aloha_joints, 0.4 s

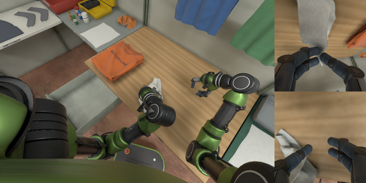R joints 13 11 125 50 -103 136, 518 -211 972, 16 17 -97, -52 -82 -23, 29, tips 0 -24 145, 12 22 146, -12 22 146. L joints -56 1 138 -73 -111 -93, 416 24 1012, 63 -7 -77, 37 90 22, 0, tips 0 8 143, 12 -8 145, -12 -8 145. Torso joints 568. Base. Head 15 60. Camera 97 16 1557, 48 13 -87, 26 -97 0
[-0.973, 0.010, 2.413, -1.272, -1.934, -1.624, 0.00, 0.000, 0.008, 0.143, 0.012, -0.008, 0.145, -0.012, -0.008, 0.145, 0.233, 0.199, 2.189, 0.877, -1.804, 2.369, 0.23, 0.000, -0.024, 0.145, 0.012, 0.022, 0.146, -0.012, 0.022, 0.146, 0.568, 0.000, 0.000, 0.000, 0.262, 1.049]

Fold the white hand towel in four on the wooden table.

[-1.018, -0.157, 2.429, -1.192, -1.925, -1.457, 0.00, 0.000, -0.009, 0.134, 0.012, 0.006, 0.138, -0.012, 0.006, 0.138, 0.181, 0.201, 2.158, 0.846, -1.772, 2.384, 0.23, 0.000, -0.023, 0.145, 0.012, 0.022, 0.146, -0.012, 0.022, 0.147, 0.568, 0.000, 0.000, 0.000, 0.261, 1.049]
